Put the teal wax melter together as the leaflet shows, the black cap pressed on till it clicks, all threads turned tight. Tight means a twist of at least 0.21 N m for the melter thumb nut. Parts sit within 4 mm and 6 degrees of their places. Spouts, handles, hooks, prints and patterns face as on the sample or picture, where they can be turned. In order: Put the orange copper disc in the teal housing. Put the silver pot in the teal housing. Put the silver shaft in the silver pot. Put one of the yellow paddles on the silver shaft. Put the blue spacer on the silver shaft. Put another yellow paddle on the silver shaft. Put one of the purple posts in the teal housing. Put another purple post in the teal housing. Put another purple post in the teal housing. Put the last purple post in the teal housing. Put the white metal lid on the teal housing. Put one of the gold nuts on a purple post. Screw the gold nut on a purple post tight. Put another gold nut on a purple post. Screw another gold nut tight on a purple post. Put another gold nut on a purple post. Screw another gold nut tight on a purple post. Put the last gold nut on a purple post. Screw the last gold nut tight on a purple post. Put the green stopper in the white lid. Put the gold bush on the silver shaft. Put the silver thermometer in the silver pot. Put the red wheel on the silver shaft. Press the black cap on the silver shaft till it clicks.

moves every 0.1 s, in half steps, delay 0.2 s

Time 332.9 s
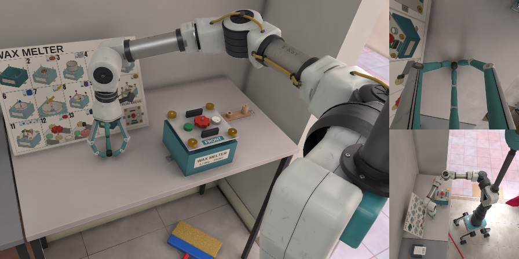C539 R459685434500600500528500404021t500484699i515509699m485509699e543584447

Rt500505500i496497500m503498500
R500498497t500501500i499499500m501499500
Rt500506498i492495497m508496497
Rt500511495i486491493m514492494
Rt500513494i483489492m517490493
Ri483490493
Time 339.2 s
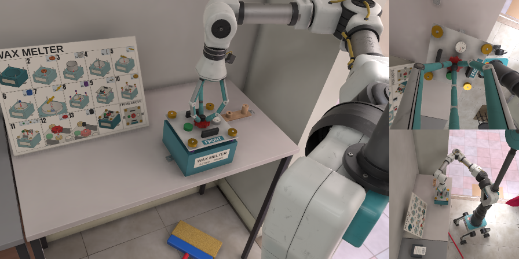C539 R526652447500600500528500404018t500487699i512509699m485508699e614570457

R501466494m499501500
R501472494
hold
hold
Ri501499500
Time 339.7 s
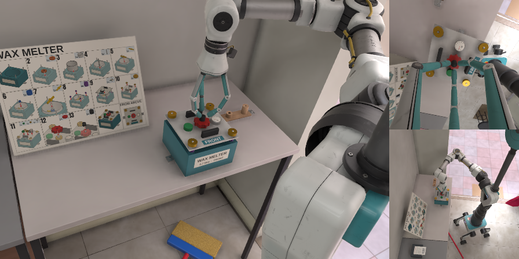C539 R526647447500600500528500404021t500483699i514509699m485509699e614569457

Rt500504500i497497500m504498500
hold
Rm504498500
Rt500504500i497498500m504497500
Ri497498500m504497500
Rt500504500m504497500
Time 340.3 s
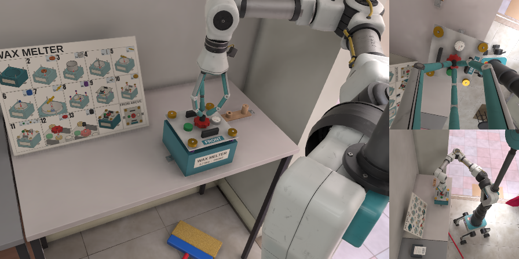C539 R526647447500600500528500404014t500487699i511507699m489507699e614569457

Rt500504500i497498500m504498500
Ri497498500m504498500
Rt500504500i497498500m504498500
Rt500504501i497498501
Rt500504500i496498500
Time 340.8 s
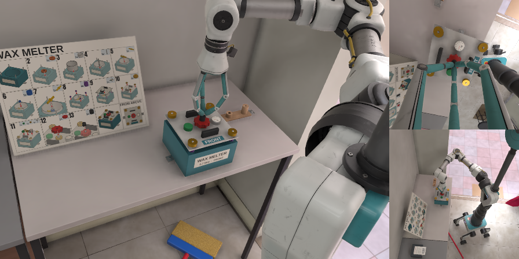C539 R526647447500600500528500404001t500493699i507503699m495503700e614569457

Rt500501499i498499499
Rt500506498i493496497m508495497
Rt500506498
Rm508495497
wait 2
R500500497
R500506497
R500510497
R500510497
